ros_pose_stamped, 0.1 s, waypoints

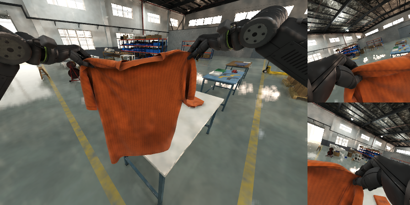R 579 -190 1588, 43 50 -75, 87 0 50, 0, tips 13 37 105, 19 46 107, 4 45 106, -10 38 102, -23 40 92. L 580 195 1557, 44 -50 -75, -86 0 -50, 0, tips 11 -42 101, 18 -48 105, 2 -49 106, -10 -41 103, -23 -43 92. Base. Head -5 30. Camera 145 -8 1635, 86 -7 -50, -9 -100 0
right_pose: {position: {x: 0.5793, y: -0.1905, z: 1.5876}, orientation: {x: 0.613, y: 0.707, z: 0.354, w: 0.000}}
right_gripper: {position: 0.0000}
right_thumb: {thumb_x: 0.0129, thumb_y: 0.0371, thumb_z: 0.1048}
right_index: {index_x: 0.0194, index_y: 0.0462, index_z: 0.1066}
right_middle: {middle_x: 0.0039, middle_y: 0.0446, middle_z: 0.1060}
right_ring: {ring_x: -0.0103, ring_y: 0.0379, ring_z: 0.1025}
right_little: {little_x: -0.0232, little_y: 0.0400, little_z: 0.0919}
left_pose: {position: {x: 0.5802, y: 0.1951, z: 1.5566}, orientation: {x: -0.611, y: 0.708, z: -0.354, w: 0.002}}
left_gripper: {position: 0.0000}
left_thumb: {thumb_x: 0.0112, thumb_y: -0.0423, thumb_z: 0.1006}
left_index: {index_x: 0.0176, index_y: -0.0477, index_z: 0.1053}
left_middle: {middle_x: 0.0019, middle_y: -0.0489, middle_z: 0.1059}
left_ring: {ring_x: -0.0102, ring_y: -0.0415, ring_z: 0.1026}
left_little: {little_x: -0.0232, little_y: -0.0430, little_z: 0.0919}
base: {forward: 0.0000, left: 0.0000, turn_left: 0.000}
head: {pan: -0.086, tilt: 0.524}

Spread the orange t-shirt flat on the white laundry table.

right_pose: {position: {x: 0.5791, y: -0.1896, z: 1.5880}, orientation: {x: 0.610, y: 0.707, z: 0.358, w: 0.001}}
right_thumb: {thumb_x: 0.0182, thumb_y: 0.0755, thumb_z: 0.0791}
right_index: {index_x: 0.0149, index_y: 0.0211, index_z: 0.0937}
right_middle: {middle_x: 0.0042, middle_y: 0.0312, middle_z: 0.0984}
right_ring: {ring_x: -0.0103, ring_y: 0.0386, ring_z: 0.1024}
right_little: {little_x: -0.0234, little_y: 0.0402, little_z: 0.0919}
left_pose: {position: {x: 0.5800, y: 0.1963, z: 1.5567}, orientation: {x: -0.608, y: 0.708, z: -0.359, w: 0.000}}
left_thumb: {thumb_x: 0.0178, thumb_y: -0.0669, thumb_z: 0.0838}
left_index: {index_x: 0.0159, index_y: -0.0280, index_z: 0.0957}
left_middle: {middle_x: 0.0040, middle_y: -0.0368, middle_z: 0.0998}
left_ring: {ring_x: -0.0102, ring_y: -0.0421, ring_z: 0.1025}
left_little: {little_x: -0.0231, little_y: -0.0430, little_z: 0.0919}
base: {forward: -0.0001, left: 0.0003, turn_left: 0.000}
head: {pan: -0.082, tilt: 0.522}
